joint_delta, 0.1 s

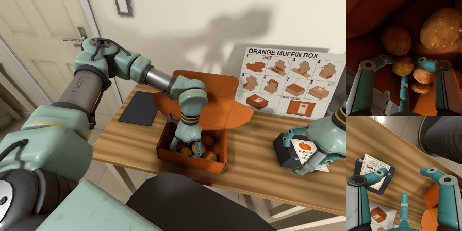R joints 112 43 -106 115 -107 99 113, 446 -198 139, 1 0 -100, -26 96 0, 80, tips 0 -48 146, 41 24 147, -41 24 147. L joints 99 35 -110 121 -103 84 71, 367 123 32, -20 -8 -98, 94 25 -21, 45, tips 0 31 146, 27 -15 146, -26 -15 146. Torso joints 279. Base. Head 28 45. Camera 98 37 516, 62 33 -71, 46 -89 0

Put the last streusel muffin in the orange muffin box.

R500500500500500500500501t500500500i500500500m500500500 L500500500500500500500506t500503500i503498500m497498500 B500500500
